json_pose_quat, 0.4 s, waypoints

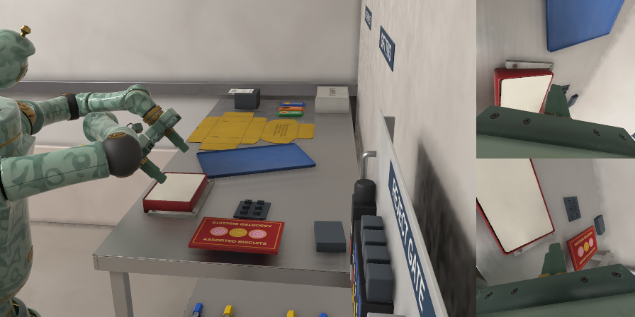R 511 64 117, 68 -14 -72, 65 -33 68, 0. L 594 286 120, 61 -35 -71, 71 -15 69, 0. Base. Camera 491 -1246 651, 16 92 -35, 98 -19 -3
{"right": {"position": [0.511, 0.064, 0.117], "rotation": [0.266, 0.772, 0.512, 0.267], "gripper": 0.000}, "left": {"position": [0.594, 0.286, 0.120], "rotation": [0.349, 0.742, 0.550, 0.155], "gripper": 0.000}, "base": [0.000, 0.000, 0.000]}

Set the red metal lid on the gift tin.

{"right": {"position": [0.511, 0.064, 0.116], "rotation": [0.264, 0.769, 0.516, 0.270]}, "left": {"position": [0.594, 0.287, 0.120], "rotation": [0.348, 0.740, 0.553, 0.158]}, "base": [0.025, 0.054, -0.126]}
